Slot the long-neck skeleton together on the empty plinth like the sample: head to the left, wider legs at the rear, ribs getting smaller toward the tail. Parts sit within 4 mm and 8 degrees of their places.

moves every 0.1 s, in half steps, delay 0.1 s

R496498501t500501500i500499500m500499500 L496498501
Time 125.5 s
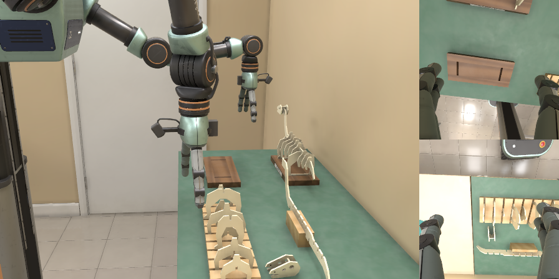C518 R491582431500600500484500599126t500425646i512574647m488574647e472449409 L533583585500600500516500401126t500575645i512426647m488426647e454529572

Rt500509500i500491500m500491500 L487498507
Rt500512500i500488500m500488500 L473498519
Rt500511500i500489500m500489500 L472498520
R496498501t500508499i500490499m500490499
Rt500506500i500489500m500489500
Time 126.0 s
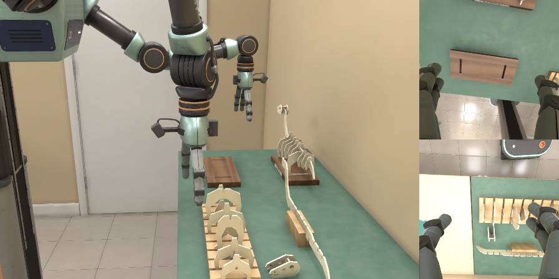C518 R491582431500600500484500599106t500438646i512561647m488561647e472449409 L529583588500600500516500401126t500575645i512426647m488426647e451533573

Rt500506500i500489500m500489500
Rt500506500i500488500m500488500
Rt500507500i500489500m500489500
Rt500508500i500489500m500489500 L496496501
R493496501t500508500i500488500m500488500 L494496503
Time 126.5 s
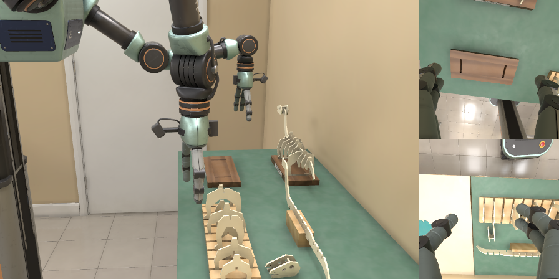C518 R491583431500600500484500599080t500447646i512544647m488544647e472449409 L529583588500600500516500401126t500575645i512426647m488426647e451533573

Rt500509500i500488500m500488500
R493498501t500509500i500488500m500488500 L496498501
Rt500509500i500488500m500488500
Rt500511500i500487500m500487500
R497498500t500512500i500487500m500487500
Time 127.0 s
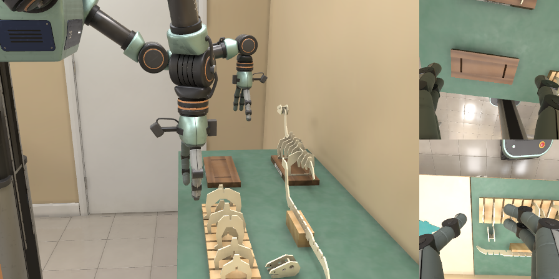C518 R490582431500600500484500599049t500460646i512526647m488526647e472449409 L529582588500600500516500401126t500575645i512426647m488426647e451533574

Rt500512500i500494500m500494500
Rt500513500i500495500m500495500
R496500501501500499500t500513500
R497500503t500504499i500495499m500495499
Rt500512495i500489496m500489496
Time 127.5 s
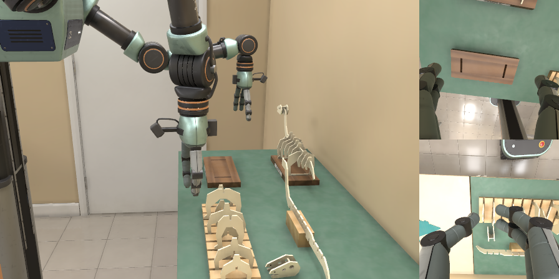C518 R491582431500600501484499599020t500479646i512516647m488516647e472449409 L529582588500600500516500401126t500575645i512426647m488426647e451533574

Rt500505499i500497499m500497499
Rt500511497i500494498m500494498
Rt500498502i500506502m500506502
hold
R496500501
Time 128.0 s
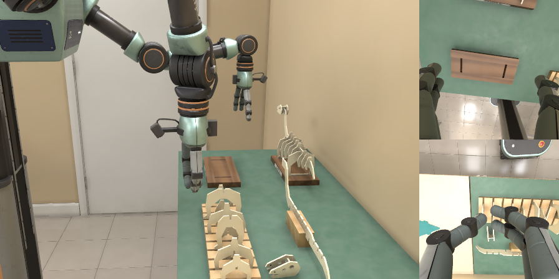C518 R491582432500600501484499599008t500487644i512512646m488512646e472449409 L529582588500600500516500401126t500575645i512426647m488426647e451533574

hold
Ri500501500m500501500
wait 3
R496498501
hold
hold
R496500501501500499500
hold
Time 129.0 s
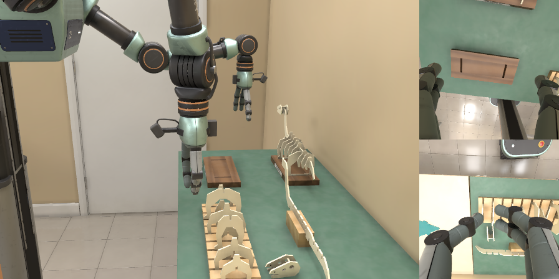C518 R491583432500600501483499599015t500484645i512516647m488516647e472450410 L529582588500600500516500401126t500575645i512426647m488426647e451533574

hold
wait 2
R497498500
R500496497
R503494491499502499500
R506492486499504496500
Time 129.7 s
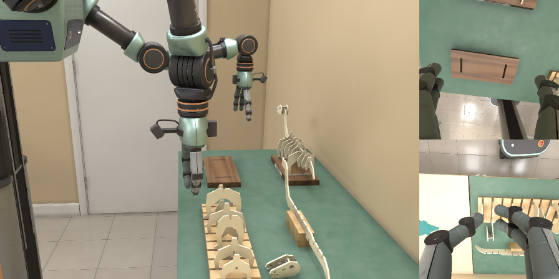C518 R491583432501600501484499599015t500484645i512516647m488516647e472450409 L529582588500600500516500401126t500575645i512426647m488426647e451533574

R507490482499504496500
R508488480499506496500
R513486476499506496500
R514484472499506493500
R514484469499508493500
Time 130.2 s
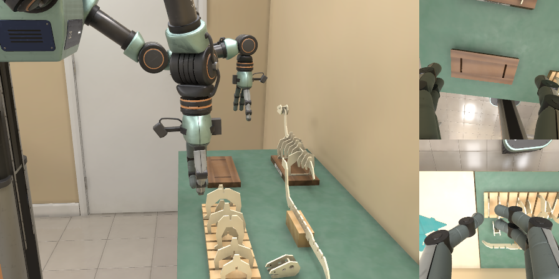C518 R494580427504600500488500599015t500484645i512516647m488516647e467450401 L529582588500600500516500401126t500575645i512426647m488426647e451533574

R512484467497510494500
R512484465497510494500
R514484463499510493500
R514484460499510493500
R511486457497512492500
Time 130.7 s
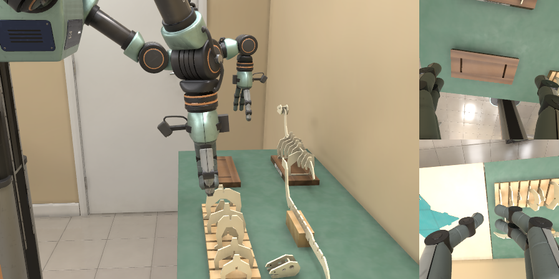C518 R499577417510599499496502600015t500484645i512516647m488516647e457454388 L529582588500600500516500401126t500575645i512426647m488426647e451533574

R508488457497514492500
R507490459499514493500
R504492462500514494500
R501496462500516494500
R500498463500516494500
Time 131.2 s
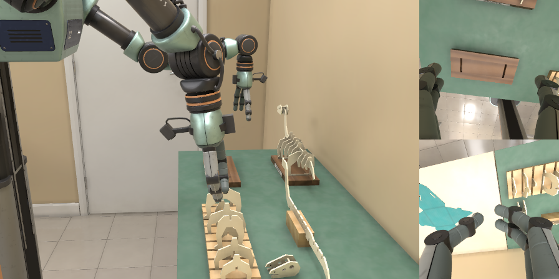C518 R502574406516599496509502600015t500484645i512516647m488516647e443464374 L529582588500600500516500401126t500575645i512426647m488426647e451533574

R498502467499516496500
R496506473500516497500
R496508476500516497500e455572481
R497510480501514496500e450592485
R496512484501512496500e462586493
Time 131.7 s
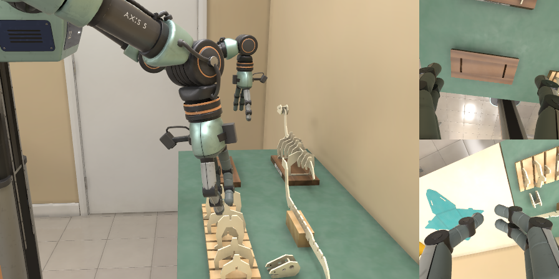C518 R503576398519598494524501597015t500484645i512516647m488516647e430482366 L529582588500600500516500401126t500575645i512426647m488426647e451533574

R496514487501510499500e465588502
R496516496501510501500e468594510
R497520506501510501500
R500522511501508501500
R503520514501504501500
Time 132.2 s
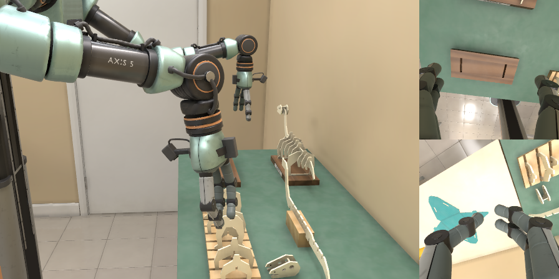C518 R504581396518598495533499594015t500484645i512516647m488516647e422506367 L529582588500600500516500401126t500575645i512426647m488426647e451533574

R504518518501502501500
R506518525503502503500
R507518532503500503500
R509516537503498506500
R507514541503498506500
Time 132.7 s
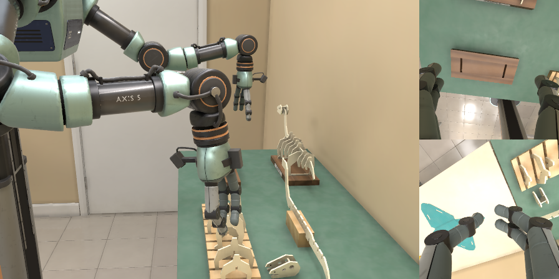C518 R506587401516599497535497593015t500484645i512516647m488516647e421527377 L529582588500600500516500401126t500575645i512426647m488426647e451533574

R509510545503498506500
R507508547503496506500
R508506549506496506500
R508504549506496506500
R506500548504496507500
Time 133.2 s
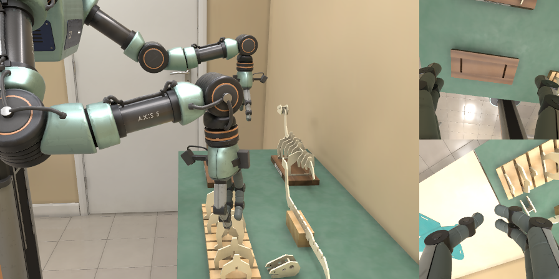C518 R508591413510599501533496594015t500484645i512516647m488516647e426543392 L529582588500600500516500401126t500575645i512426647m488426647e451533574

R505498547503496506500
R505498544504496504500
R503498540504496504500
R502496535504496504500
R500494528503496503500
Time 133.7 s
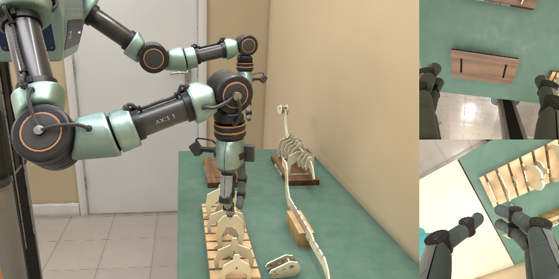C518 R510591425505600505529494595015t500484645i512516647m488516647e431550405 L529582588500600500516500401126t500575645i512426647m488426647e451533574

R502494524503496503500
R500496517
R499496513
hold
hold
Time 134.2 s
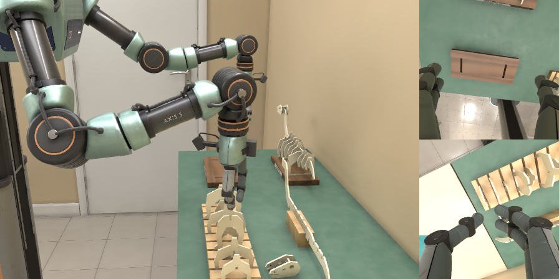C518 R511590431502600507527493596015t500484645i512516647m488516647e434553411 L529582588500600500516500401126t500575645i512426647m488426647e451533574

hold
B499501503
B497506515
B493514531
B489521547
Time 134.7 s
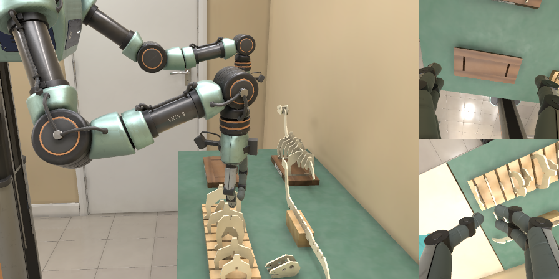C518 R512591435502600508525492597015t500484645i512516647m488516647e435553413 L526582593500600501519501402126t500575645i512426647m488426647e449533575

B486526559
B484528565
B484529568
B485527563
B488522551
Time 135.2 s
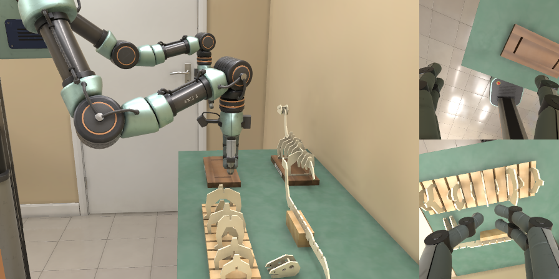C518 R511590480500600507502493600015t500484645i512516647m488516647e442553438 L489583637500600500541500409126t500575645i512426647m488426647e421533600

B491516538
B495508521
hold
hold
hold
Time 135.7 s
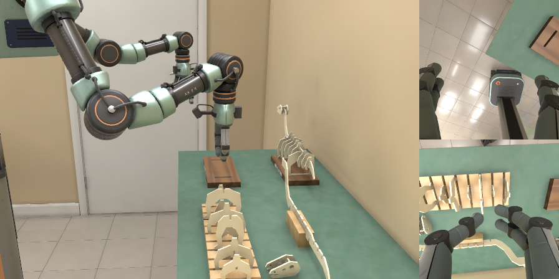C518 R508590498500600507493493599015t500484645i512516647m488516647e444553452 L472582651500600500549500413126t500575645i512426647m488426647e403533611

hold
hold
L492498503
hold
hold
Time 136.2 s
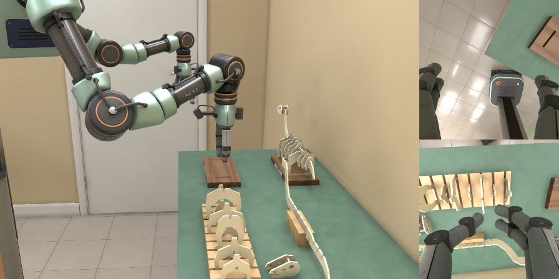C518 R509590497500600507493493599015t500484645i512516647m488516647e444553451 L472582651500600500549500413126t500575645i512426647m488426647e404533610

hold
hold
R496518496
R496542493
R496570490
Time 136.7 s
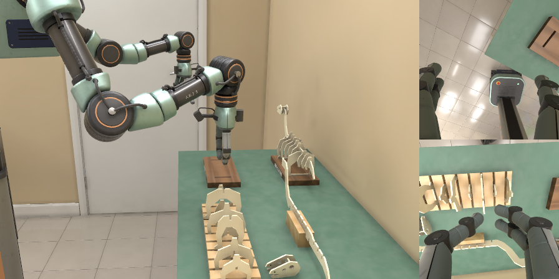C518 R509593496500600507493493599015t500484645i512516647m488516647e443553451 L472582651500600500549500413126t500575645i512426647m488426647e404533610

R497584489
R497580492
R497562494
R497544497
R497528500
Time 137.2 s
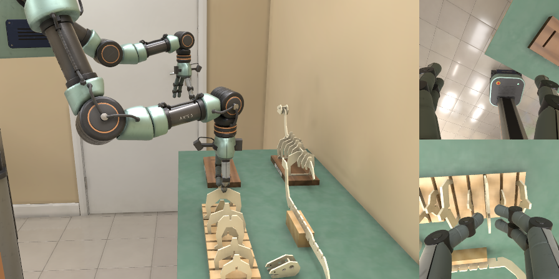C518 R509612494499600507493493599015t500484645i512516647m488516647e438556453 L472582651500600500549500413126t500575645i512426647m488426647e404533610

R497512500
R497502500
hold
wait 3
R500496500
hold
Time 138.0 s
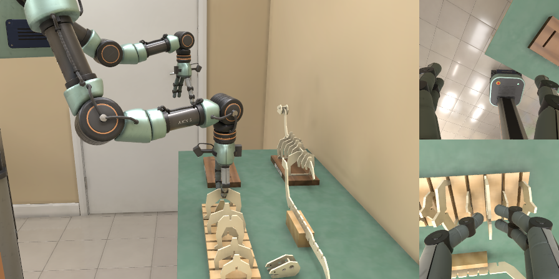C518 R509615495500600507493493599015t500484645i512516647m488516647e437556454 L472582651500600500549500413126t500575645i512426647m488426647e404533610

R500498500
hold
hold
R496498501500502500500t500503500i500496500m500496500
Rt500504500i500495500m500495500
Rt500504500i500495500m500495500
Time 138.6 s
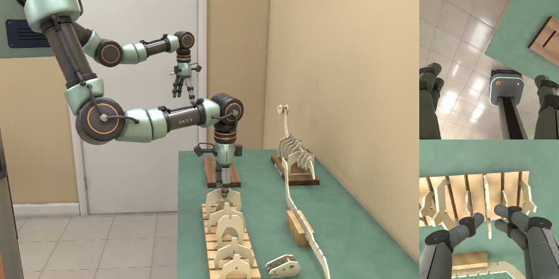C518 R509615495500600507494493600012t500485645i512514647m488514647e437556455 L472582651500600500549500413126t500575645i512426647m488426647e404533610

Rt500504500i500495500m500495500
Rt500504500i500495500m500495500
Rt500504500i500495500m500495500
Rt500502500i500495500m500495500
R497496500t500507497i500495497m500495497
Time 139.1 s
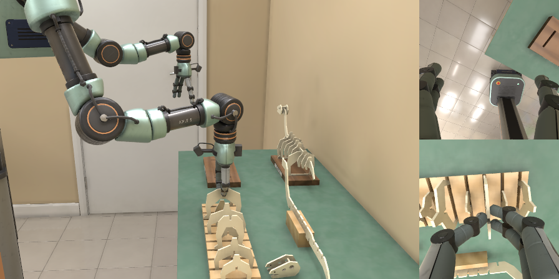C518 R509615495500600507494493600001t500490646i512508647m488508647e437556455 L472582651500600500549500413126t500575645i512426647m488426647e404533610

R497482500t500515492i500489494m500489494
R499464501t500521488i500485492m500485492
R499438510t500519489i500486493m500486493
R499418524t500519490i500485493m500485493
R500408548
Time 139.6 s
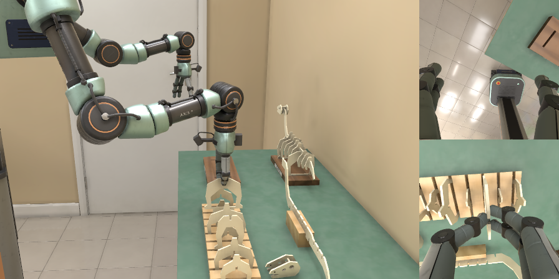C518 R509606496500600507493493600000t500492644i512507646m488507646e439556454 L472582651500600500549500413126t500575645i512426647m488426647e404533610

R501408574
R502436595
R504468610
R502502617
R503522620
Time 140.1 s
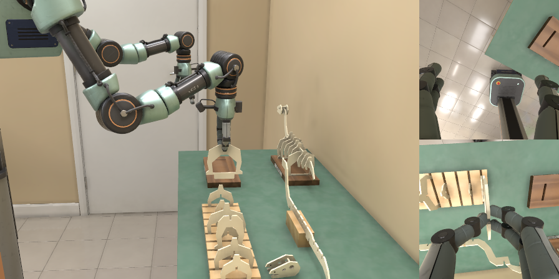C518 R510590519500600507494493600000t500491644i512507646m488506646e444556474 L472582651500600500549500413126t500575645i512426647m488426647e404533610

R501534619
R502536615
R502538615501500499500
R504538613
R504536605
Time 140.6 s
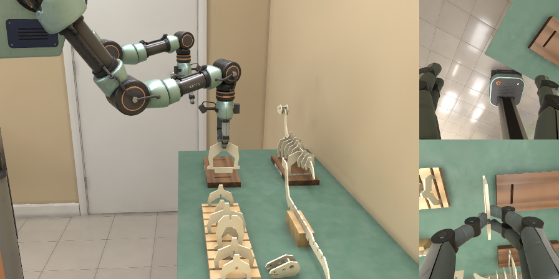C518 R511600551499600507493493600000t500491644i512507646m488506646e443550502 L472582651500600500549500413126t500575645i512426647m488426647e404533610

R504532588
R501530557
R499526524
R499516504
hold
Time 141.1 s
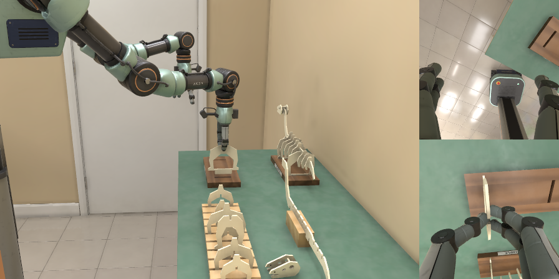C518 R511609568500600507493493600000t500492644i512507646m488506646e449540515 L472583651500600500549500413126t500575645i512426647m488426647e404533610

hold
hold
hold
hold
hold
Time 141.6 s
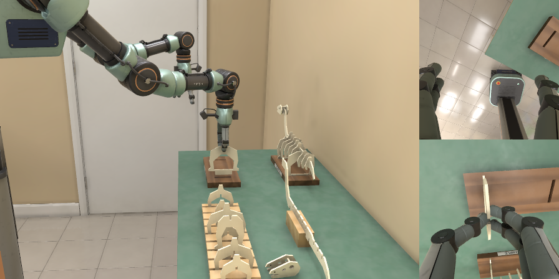C518 R511609568500600508494492599000t500492644i512507646m488506646e449539515 L472582651500600500549500413126t500575645i512426647m488426647e404533610

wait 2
R496504496503498500500
R494512494506496500500
R494518494
R496522496
R496522499
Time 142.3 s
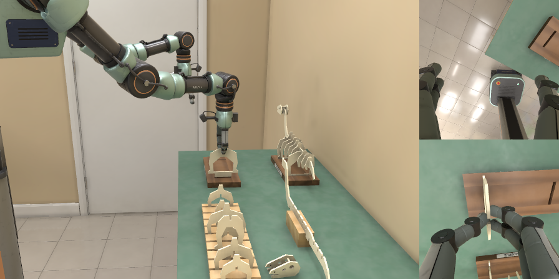C518 R511612568500600510492490599000t500492644i512507646m488506646e448541513 L472582651500600500549500413126t500575645i512426647m488426647e404533610

R497518500
R499512499
hold
hold
hold
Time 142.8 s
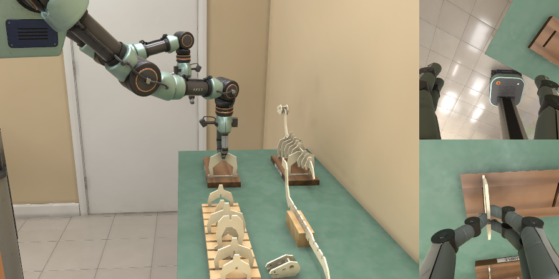C518 R511615568500599510492490599000t500492644i512507646m488506646e450540514 L472582651500600500549500413126t500575645i512426647m488426647e404533610

R496502496t500514493i500488495m500489495
R496500496t500505498i500496498m500496498
R497500497t500499500i500501500m500501500
R497494497t500498500i500502500m500502500
R497480497t500497500i500503500m500503500
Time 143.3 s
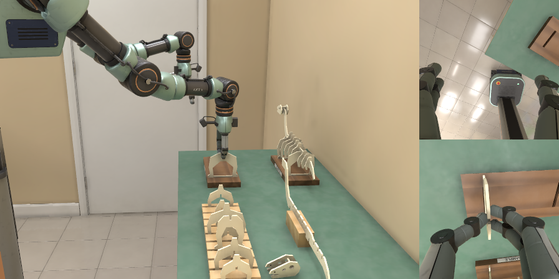C518 R511615568500599510492490599001t500490645i512508646m488508646e450540514 L472582651500600500549500413126t500575645i512426647m488426647e404533610

R496462496t500496500i500504500m500504500
R497450486t500494500i500506500m500506500
R497448469t500496500
R497464435
R496482401
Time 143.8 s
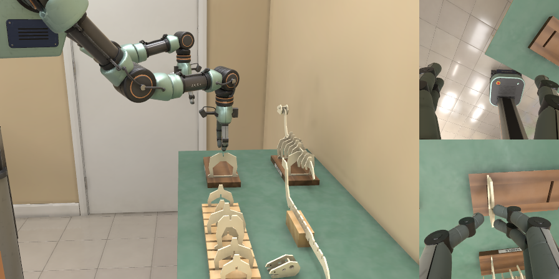C518 R511605564500599510492490599013t500484645i512514646m488514646e446543512 L472582651500600500549500413126t500575645i512426647m488426647e404533610

R497496377t500500501m500501500
R500498366
R499500364499500501500
R497500366
R497500371
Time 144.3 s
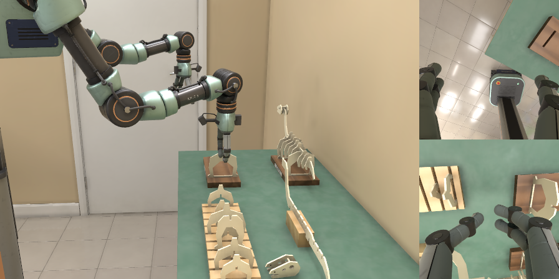C518 R511604531500600510492490599014t500484646i512515646m488515646e442555489 L472582651500600500549500413126t500575645i512426647m488426647e404533610

R497500366497502500500
R497500366
R499500370
R499500367
R497498366
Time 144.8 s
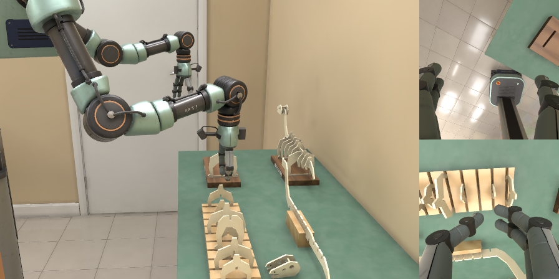C518 R511605495500600509493491599014t500484646i512515646m488515646e441555456 L472582651500600500549500413126t500575645i512426647m488426647e404533610

R497498368
R496500373497500500500
R496506384
R498512408
R497528443
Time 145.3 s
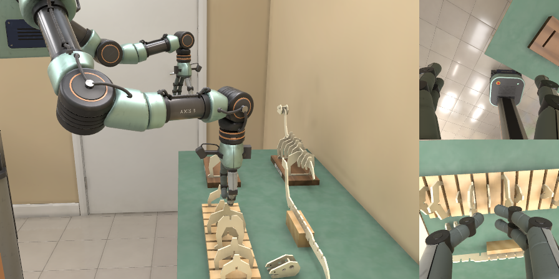C518 R511606462499600508493492599014t500484646i512515646m488515646e441539424 L472582650500600500549500413126t500575645i512426647m488426647e404533610

R497542472
R497542492
R499530499
R499514501
R496502501
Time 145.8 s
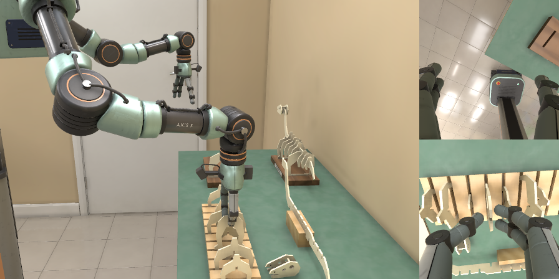C518 R512615456499600508493492599014t500484646i512515646m488515646e439539424 L472582651500600500549500413126t500575645i512426647m488426647e404533610

hold
hold
hold
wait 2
R497496503
hold
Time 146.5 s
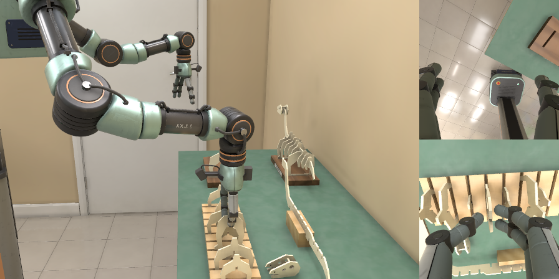C518 R511616456499600508493492599014t500484646i512515646m488515646e439539424 L472582650500600500549500413126t500575645i512426647m488426647e404533610

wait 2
R497498503t500505500i500495500m500496500
hold
R499496501t500506500i500495500m500495500
Rt500506500i500495500m500495500
Rt500505500i500495500m500495500
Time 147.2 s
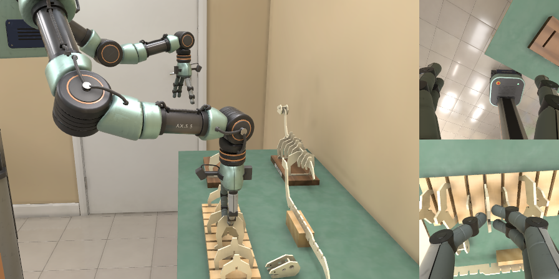C518 R511615457499600508493492599006t500489646i512511647m488512646e439539424 L472582650500600500549500413126t500575645i512426647m488426647e404533610

Rt500502500i500498500m500495500
Rt500505498i500497499m500497499
R496496501t500513494i500491496m500492496
R496482501t500520489i500485493m500487493
R499464501t500521487i500483491m500485492
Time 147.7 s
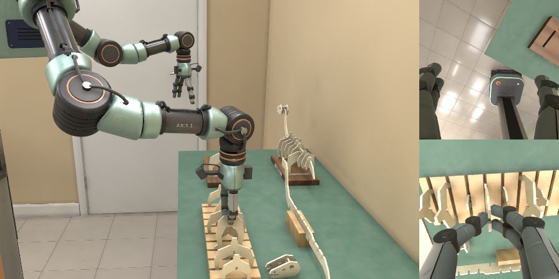C518 R511615457499600508493492599000t500492646i512509647m488509647e439539424 L472582650500600500549500413126t500575645i512426647m488426647e404533610

R499438507t500521488m500484492
R499418516500502500500i500483492
R499404533500504500500t500520489
R499398552500506500500
R502414578500508500500
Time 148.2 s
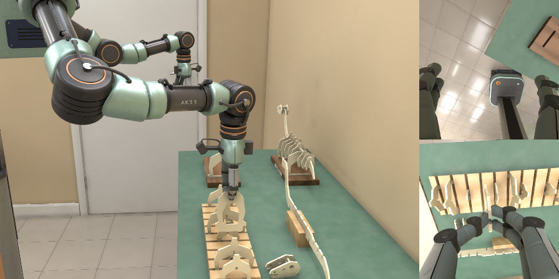C518 R512598461500600507494493600000t500493645i512508646m488508646e442531418 L472582650500600500549500413126t500575645i512426647m488426647e404533610

R505434595500510500500
R507456605501512501500
R504474602501512501500
R501488579500510500500
R500492554
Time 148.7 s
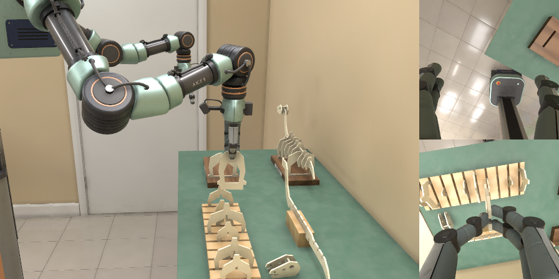C518 R513583484500600508504492600000t500493645i512508646m488508646e448543437 L472582651500600500549500413126t500575645i512426647m488426647e404533610

R499496524
hold
R497498497500502500500
hold
hold
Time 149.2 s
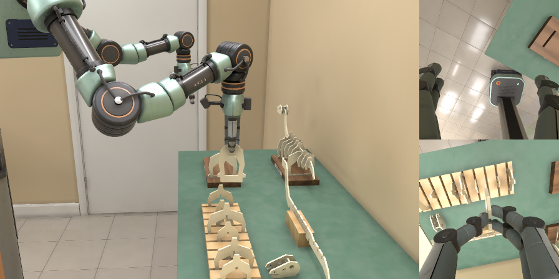C518 R513582492500600508506492600000t500493645i512508646m488508646e449547446 L472582650500600500549500413126t500575645i512426647m488426647e404533610

B500500501
B504502509
B509505525
B516509542
B521511555
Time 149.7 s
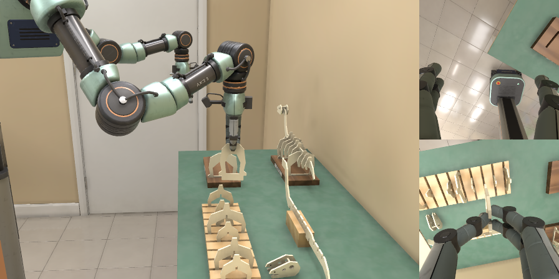C518 R515582497500600508503492600000t500493645i512508646m488508646e452547450 L469582654500600501552501415126t500575645i512426647m488426647e402533613

B524513563
B524514567
B523514563
B520512555
B515509542
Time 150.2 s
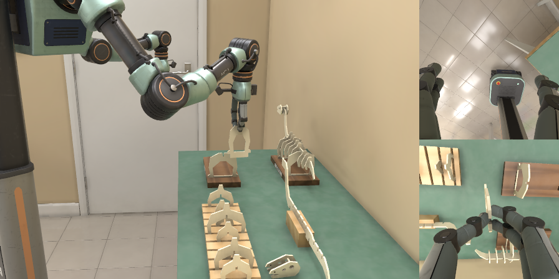C518 R522583546498600507481493598000t500493645i512508646m488508646e471547484 L442583689500600500570500429126t500575645i512426647m488426647e385533631

B508505525
hold
hold
hold
hold
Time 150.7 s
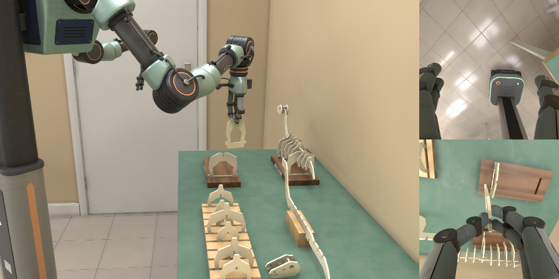C518 R521582562498600507473493596000t500493645i512508646m488508646e476547497 L429583698500600500576500435126t500575645i512426647m488426647e378533637

hold
hold
hold
hold
hold
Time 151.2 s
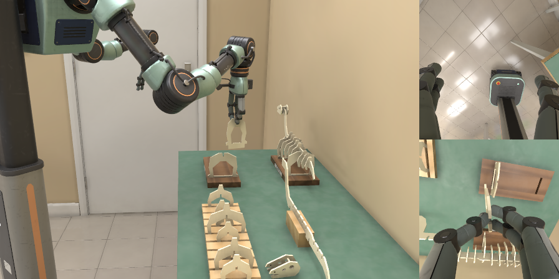C518 R521582562498600507473493596000t500493645i512508646m488508646e476547497 L429583698500600500576500435126t500575645i512426647m488426647e378533637

hold
R492500523500502500500
R485502550500506500500
R475514579500510500500
R471528598500512500500
